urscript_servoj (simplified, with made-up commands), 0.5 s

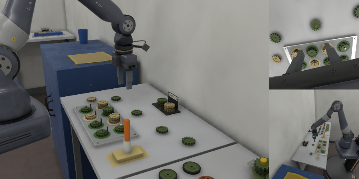R joints 12 34 96 0 50 -5, 466 -87 935, 0 0 -100, -14 -99 0, 54. Torso joints 524. Base. Camera -113 -849 1275, 59 72 -36, 77 -64 -1
servoj([0.2143, 0.5884, 1.6823, 0.0061, 0.8717, -0.0810])
rq_move(129)
set_torso([0.524])
set_base([0.000, 0.000, 0.0000])

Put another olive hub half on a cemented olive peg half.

servoj([0.2456, 0.8401, 1.5541, 0.0002, 0.7523, -0.0054])
set_base([0.000, 0.000, -0.0004])
